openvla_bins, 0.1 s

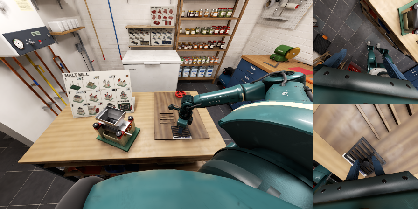R 146 146 630, 1 74 68, 40 -62 67, 36. L -372 147 140, 0 73 68, 85 -36 39, 110. Base. Head -32 43. Camera 571, 0 -73 -68

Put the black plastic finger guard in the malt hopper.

128 128 128 128 128 128 1 128 128 128 128 128 128 255 128 128 128 128 128
